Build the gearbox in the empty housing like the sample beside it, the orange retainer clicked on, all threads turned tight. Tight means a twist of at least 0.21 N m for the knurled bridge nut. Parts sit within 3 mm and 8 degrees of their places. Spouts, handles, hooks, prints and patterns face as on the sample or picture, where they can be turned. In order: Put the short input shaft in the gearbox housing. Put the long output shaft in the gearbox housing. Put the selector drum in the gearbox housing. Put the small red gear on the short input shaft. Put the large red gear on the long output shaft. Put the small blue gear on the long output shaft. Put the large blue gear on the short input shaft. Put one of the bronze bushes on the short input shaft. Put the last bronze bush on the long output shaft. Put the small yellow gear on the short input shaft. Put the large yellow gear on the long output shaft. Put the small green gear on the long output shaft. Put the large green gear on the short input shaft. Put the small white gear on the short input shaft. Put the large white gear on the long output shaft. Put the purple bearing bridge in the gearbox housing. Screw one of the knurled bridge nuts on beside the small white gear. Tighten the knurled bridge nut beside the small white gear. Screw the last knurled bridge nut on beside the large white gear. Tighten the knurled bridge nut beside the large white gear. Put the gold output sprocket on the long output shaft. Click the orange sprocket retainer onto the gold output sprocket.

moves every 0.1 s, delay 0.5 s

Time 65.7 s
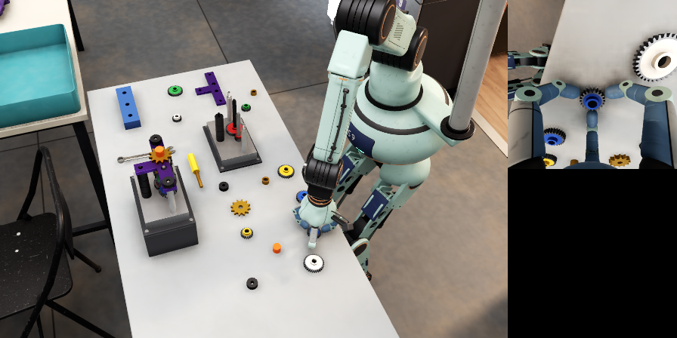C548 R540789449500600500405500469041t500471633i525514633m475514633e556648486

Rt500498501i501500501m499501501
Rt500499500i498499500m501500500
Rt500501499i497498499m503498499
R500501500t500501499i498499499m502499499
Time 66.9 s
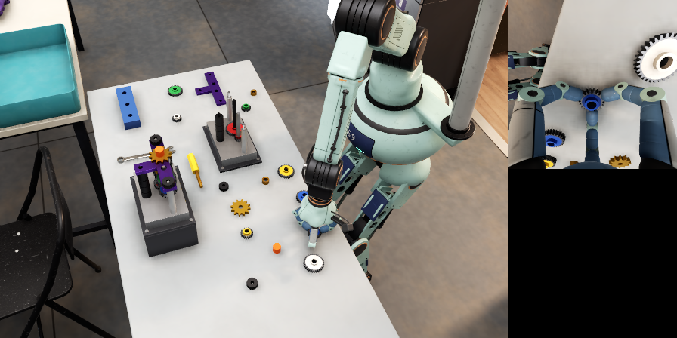C548 R540789449500600500405500469028t500477631i519511631m481511631e556649485

R500494500
R499488501
R498482504
R492476513
R486470522
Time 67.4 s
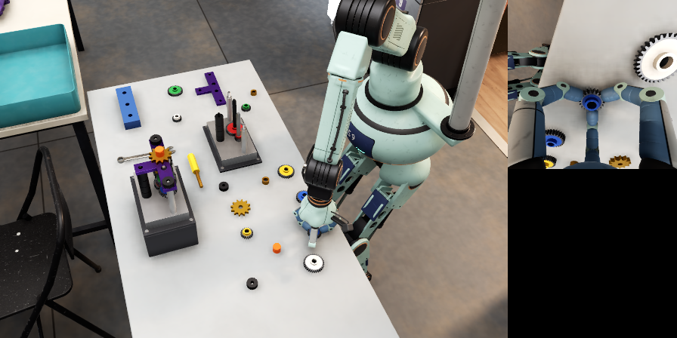C548 R540789449500600500405500469027t500477631i518511631m482510631e556649486

R481469531
R478472536
R475473538
R475475538
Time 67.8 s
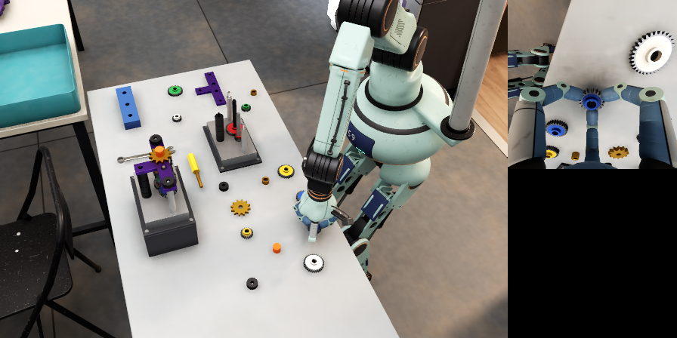C548 R538782451500600500405500469027t500477632i518511631m482510631e558643491

R475477540
R475478540
R474478541
R474480541
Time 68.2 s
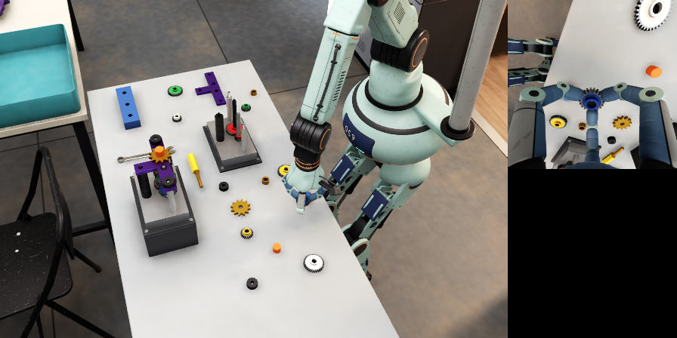C548 R529769466500600499405500469027t500477632i518511631m482510631e558633505

R475481540
R474482540
R473482542
R473483542
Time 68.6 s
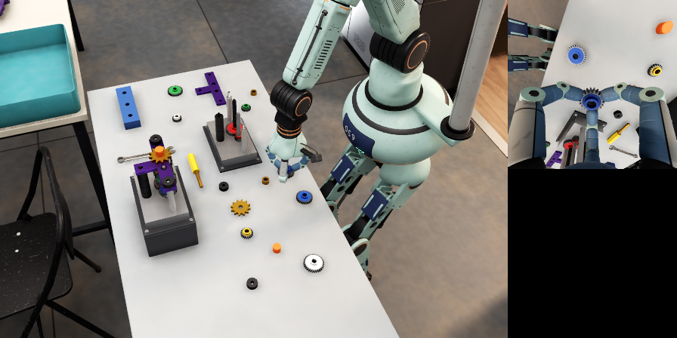C548 R518759484500600499405500469027t500477632i518511631m482510631e559627518

R473484542
R473486542
R473488542
R473490542
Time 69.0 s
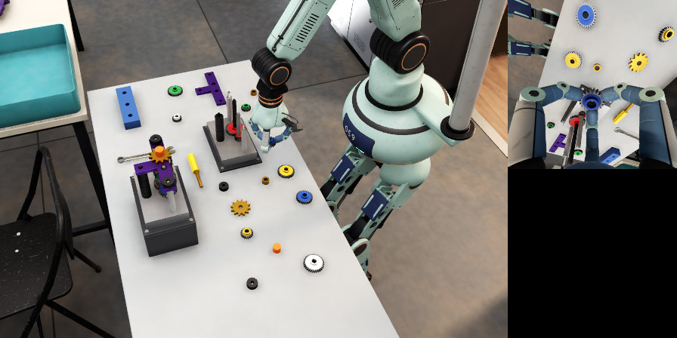C548 R506750504500600499405500469027t500477632i518511631m482510631e560623527

R474496540
R477501536
R484508524
R492511512501499501500
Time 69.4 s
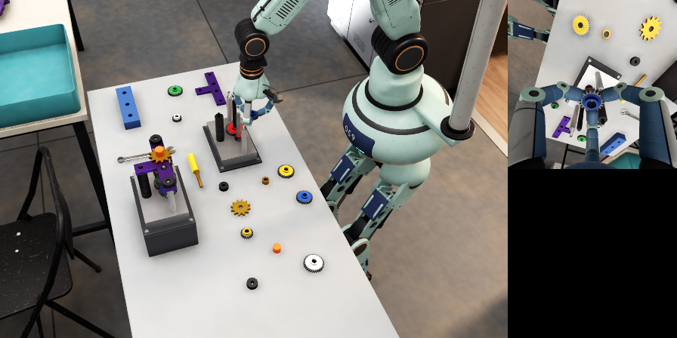C548 R496745520500600499405500469027t500477632i518511631m482510631e559623533

R498508504
R500503500
hold
hold
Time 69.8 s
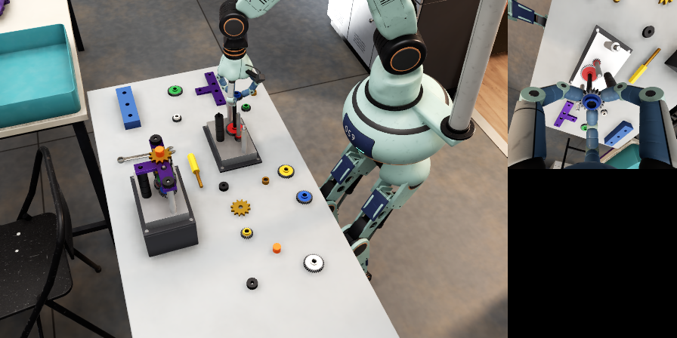C548 R486746536501600499405500469027t500477632i518511631m482510631e553626537

R500504500
R501508500
R501510500
R500511500
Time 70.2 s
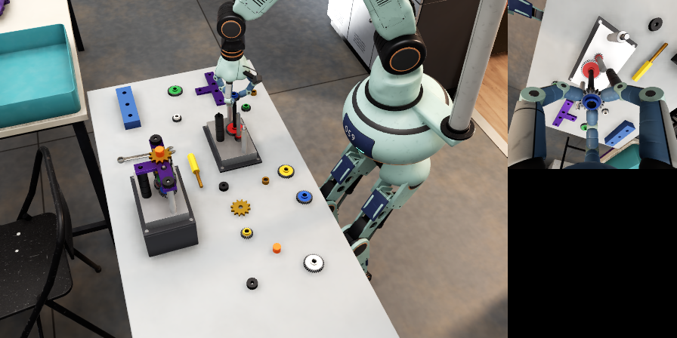C548 R486747536500600500405500468027t500477632i518511631m482510631e551626538

R500519500
R500527500
R500531500
R500531500
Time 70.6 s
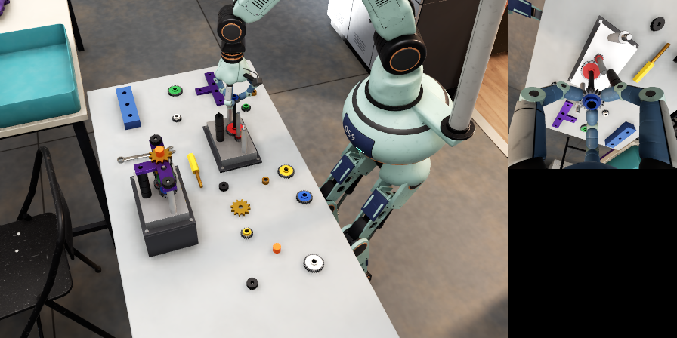C548 R486750536500600500405500468027t500477632i518511631m482510631e550627537

R500526500
R500518500t500504498i496497498m505497498
R500510500t500501499i498499499m502499499
Rt500499500i501501500m499500500
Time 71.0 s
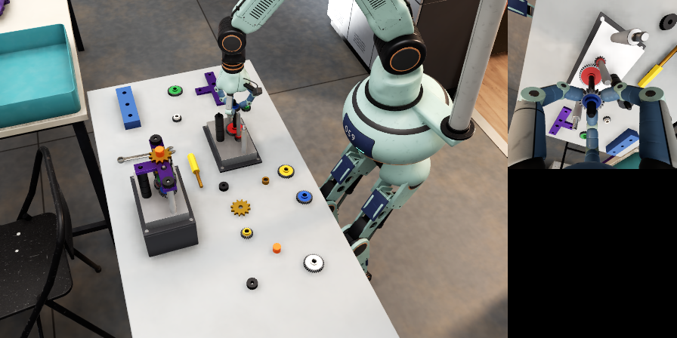C548 R486762536500600500405500468027t500477632i518511631m482510631e543631537

Rt500497500i503502500m497502500
Rt500497500i503502500
hold
Ri502501500m498501500
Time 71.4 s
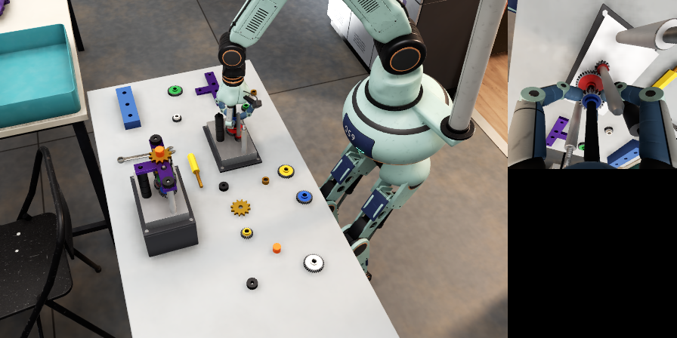C548 R486769537500600500405500469028t500477632i519511631m481510631e538636536

Ri502501501m498501501
Rt500499501m498501501
hold
hold
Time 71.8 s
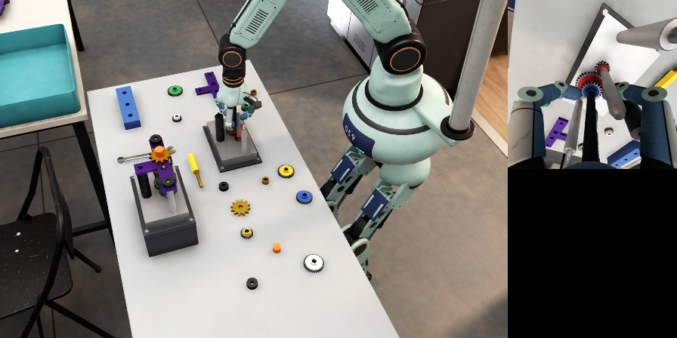C548 R486769536500600500405500469034t500474632i521512631m479512631e538636536

R500488500m499501500
R500475500
R501462500
R502453499t500495500i505503501m495503501
R505456495t500495501i505503502
R509465489
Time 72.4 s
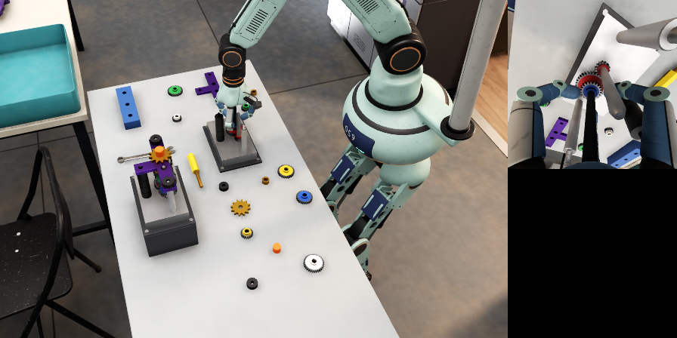C548 R486767536500600500405500469038t500472633i523513632m477513632e539635537

R518480478m498501501
R528493468
R533504463500500499500
R533511462
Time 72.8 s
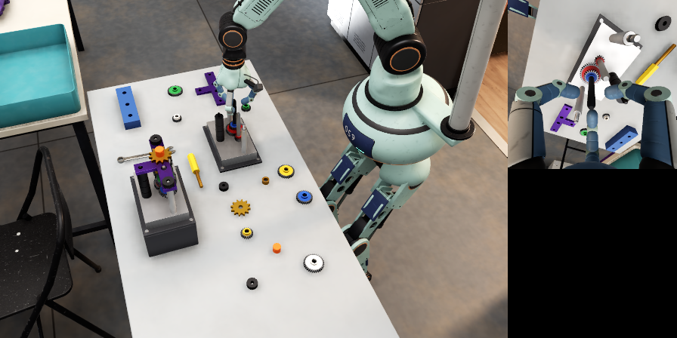C548 R487749536499600500405499469045t500469633i526515633m473515633e551626537

R533516462
R532519462
R533522462
R532523463
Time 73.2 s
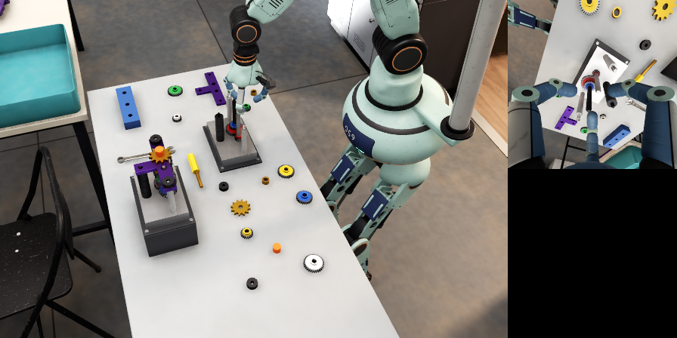C548 R497745523499600500405500469049t500468634i528516634m471516634e561622534

R531523464
R531525464
R531527464
R530527465
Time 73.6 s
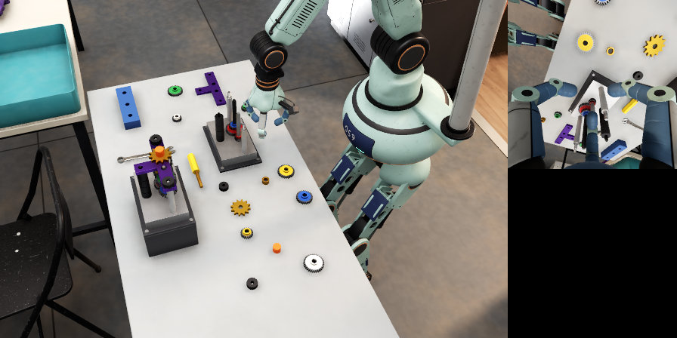C548 R512753506500600501405500469049t500468634i528516634m471516634e563622528

R527526469
R524525473
R515521482
R506515492
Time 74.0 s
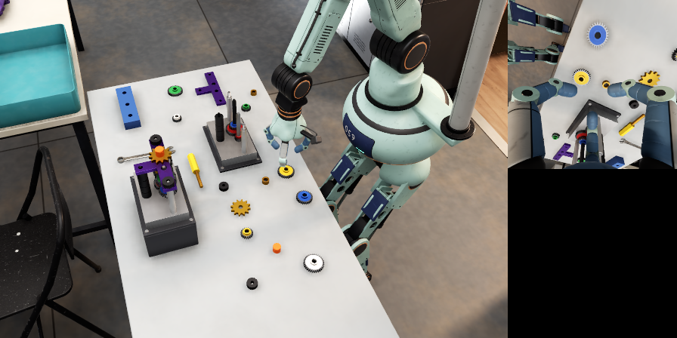C548 R525763490500600501405500469049t500468634i528516634m471516634e560626519

R502508498
R500503500
hold
hold
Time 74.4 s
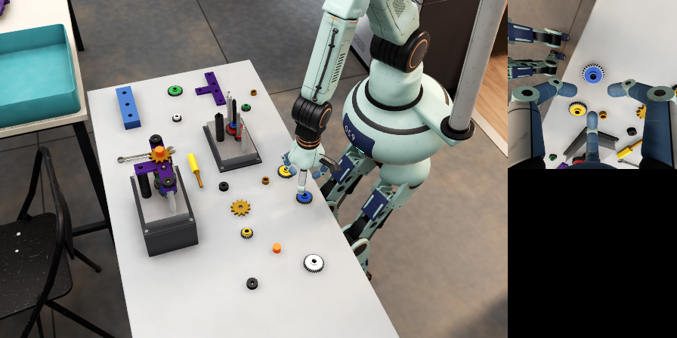C548 R535774479500600501405500469049t500468634i528516634m471516634e558632508

R500507500
R500516500
R500522500
R500523500
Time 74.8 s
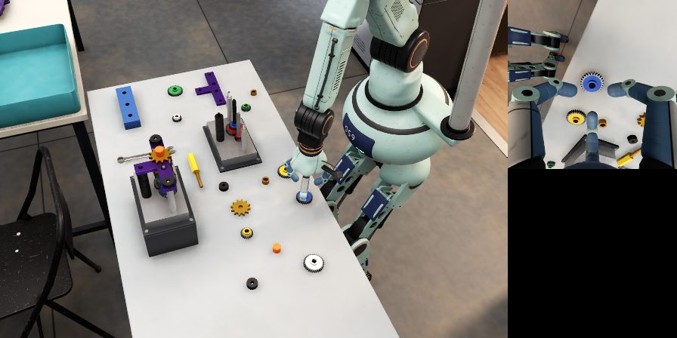C548 R535776479500600500405500469049t500468634i528516634m471516634e557633506

R500518500
R500514500t500500499
R500508500t500503499i497498499m504498499
R500504500i498499499m503498499
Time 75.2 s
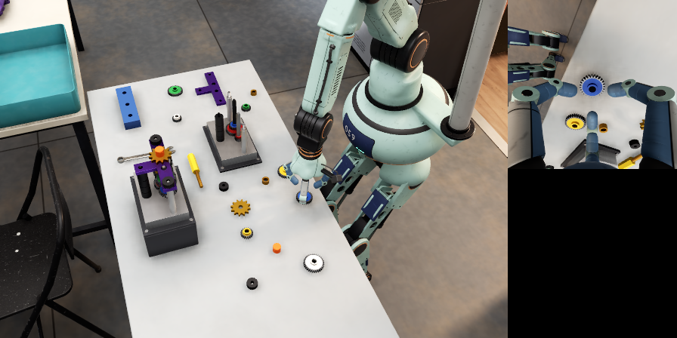C548 R535782479500600500405500469049t500468634i528516634m471516634e553637503

R500504500i497499499m503498499
R500505500t500505497i494497496m506496496
R500505500t500506497i492495496m508495496
hold
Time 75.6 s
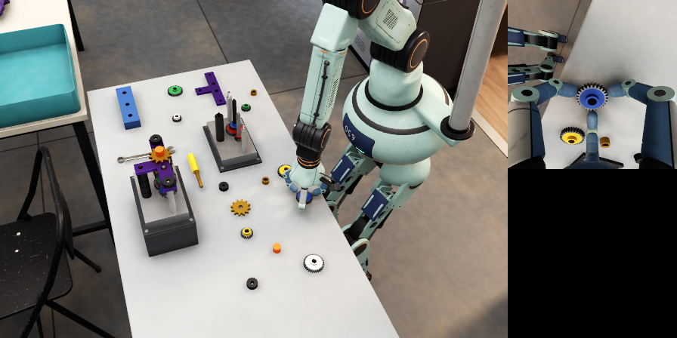C548 R535788479500600500405500469048t500468633i528516634m472516634e550642499

Rt500506499i493496498m508496498
hold
hold
Rm507496498
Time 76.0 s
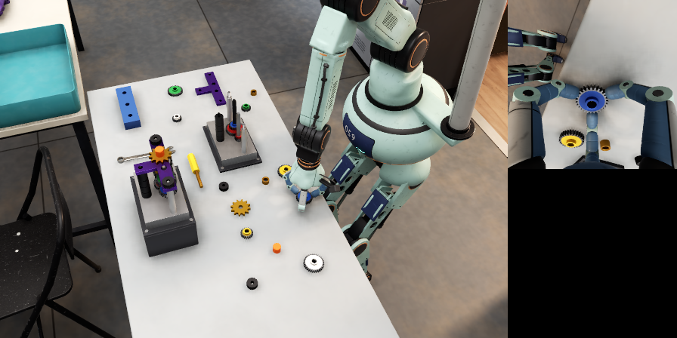C548 R535789479500600500405500469038t500473630i523513630m477513630e549642498

R500503500
hold
R500501500
R500496500
R500490501
R500484501
R496475504
R490463510
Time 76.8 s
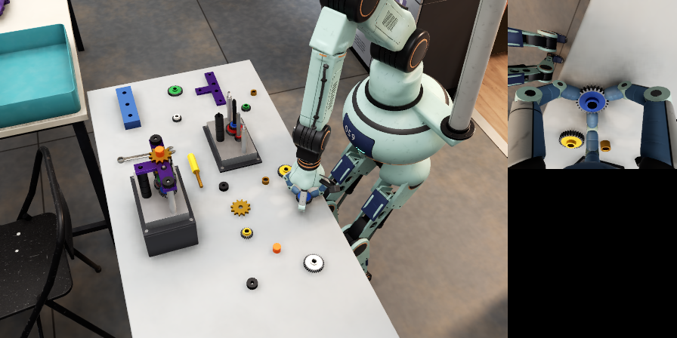C548 R535789479500600500405500469037t500473631i523513631m478513631e550642498

R484457518
R478459524
R473463528
R470467530
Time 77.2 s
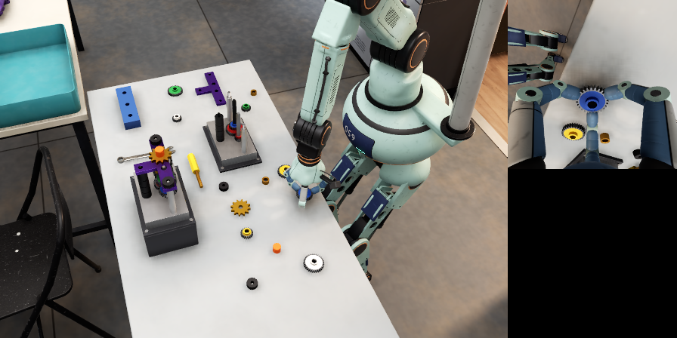C548 R535782479500600500405500469037t500473632i523513631m478513632e553637503

R468471532
R467474534
R466476536
R465479535
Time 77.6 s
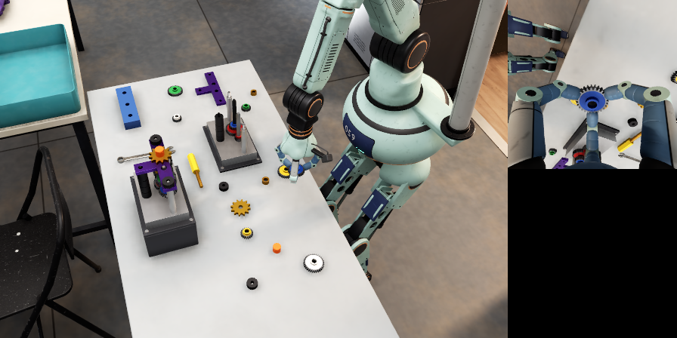C548 R524763491500600499405500469037t500473632i523513631m478513632e560626518

R464482536
R463485537
R464491537
R467499534
